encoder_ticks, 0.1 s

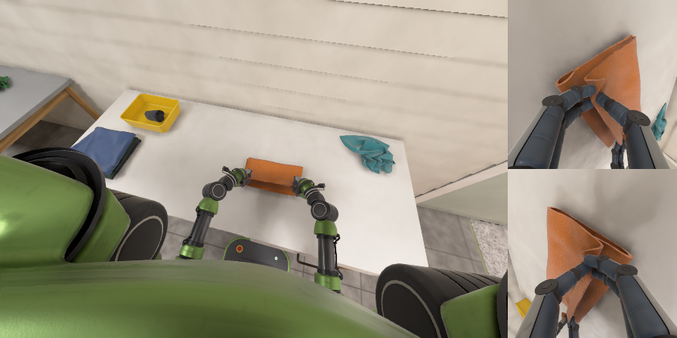R joints -6 -24 120 44 -34 133, 457 -109 848, 45 26 -85, -74 -42 -52, 0, tips 0 -10 146, 12 -3 144, -12 5 147. L joints -2 -27 121 50 -36 127, 444 127 849, 46 -26 -85, 74 -42 52, 0, tips 0 12 146, 12 -4 146, -12 -4 147. Torso joints 623. Base. Camera 94 15 1611, 47 11 -88, 22 -97 0
1980,1773,3409,2548,1664,3565,0,0,-10,146,12,-3,144,-12,5,147,2029,1745,3426,2614,1641,3490,0,0,12,146,12,-4,146,-12,-4,147,623,0,0,2048

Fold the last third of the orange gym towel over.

1979,1778,3412,2528,1649,3585,0,0,7,137,12,-11,140,-12,-9,140,2025,1748,3429,2586,1631,3516,0,0,-8,137,12,9,140,-12,10,140,623,0,0,2048
